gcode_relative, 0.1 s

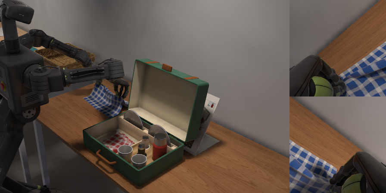R 573 -81 93, 0 1 -100, 100 -5 -1, 0, tips 15 35 125, 22 48 125, 3 50 126, -13 47 122, -28 49 109. L 582 145 94, 0 1 -100, -100 4 0, 0, tips 15 -41 124, 21 -49 125, 4 -49 126, -13 -47 122, -28 -49 109. Base. Camera -541 -1508 1021, 60 65 -46, 74 -67 1

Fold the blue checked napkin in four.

G4 P0
